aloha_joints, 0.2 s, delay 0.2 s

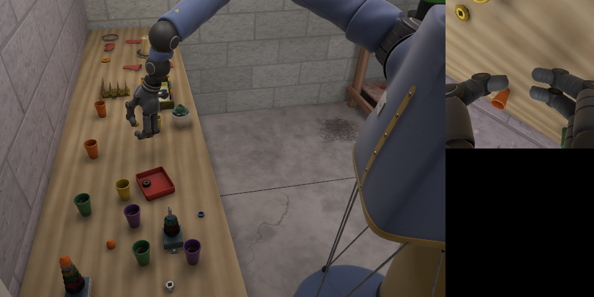R joints 112 35 -124 103 -55 -8 15, 886 -206 838, 38 2 -92, -71 64 -28, 31, tips 0 -28 159, 15 26 161, -15 26 160. Torso joints 575. Camera 432 787 1556, 12 -79 -60, -99 -15 1
[1.951, 0.616, -2.164, 1.790, -0.966, -0.131, 0.263, 0.20, 0.000, -0.028, 0.159, 0.015, 0.026, 0.161, -0.015, 0.026, 0.160, 0.575]

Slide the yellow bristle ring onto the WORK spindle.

[1.891, 0.670, -2.121, 1.597, -1.036, -0.025, 0.188, 0.20, 0.000, -0.027, 0.159, 0.015, 0.025, 0.160, -0.015, 0.025, 0.160, 0.575]
